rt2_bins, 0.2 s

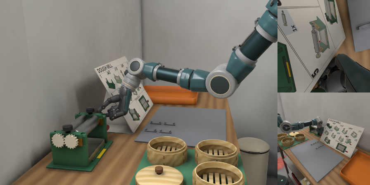R 537 -597 102, 95 0 -32, -32 5 -95, 0, tips 15 34 125, 17 52 124, 7 44 72, -10 41 64, -21 40 58. Base. Camera 682 420 429, -27 -93 -24, -96 29 -3

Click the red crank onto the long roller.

0 128 127 129 129 128 121 255 128 128 128 128 128 128 128 128 128 128 128 128 128 128 128 128 128 128
